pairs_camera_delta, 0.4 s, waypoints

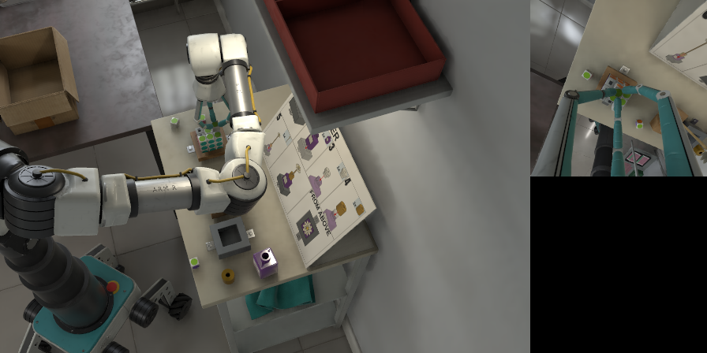R -141 -150 1558, 1 49 87, 30 83 -47, 13, tips 0 -11 198, 14 6 199, -12 5 200. Camera 1389, -1 -49 -87

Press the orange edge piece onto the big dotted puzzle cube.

position x=+0 y=+7 z=+9 grip=-13 thumb thumb_x=+0 thumb_y=+5 thumb_z=-1 index index_x=-11 index_y=-4 index_z=-3 middle middle_x=+11 middle_y=-4 middle_z=-4
